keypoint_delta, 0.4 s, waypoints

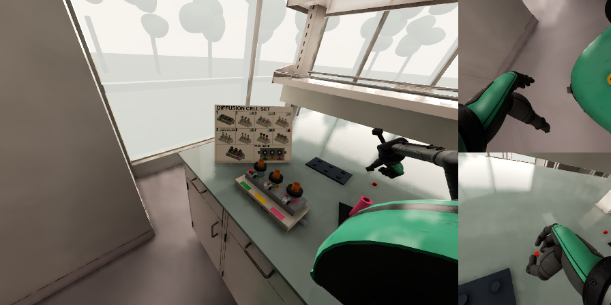R 693 420 542, 1 93 38, 100 0 -2, 13, tips 17 28 106, 17 67 108, 6 44 74, -10 40 66, -21 39 59. L -311 920 -184, -7 98 -20, 47 -14 -87, 96, tips 15 12 123, 21 -106 124, 4 -106 125, -13 -107 122, -28 -104 102. Base. Head -32 28. Camera 1339, 3 54 84, 100 -5 0

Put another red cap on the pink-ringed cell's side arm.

R528528480499495509490496513t500500500i500500500m500500500l500500500 L500500500 B500500500
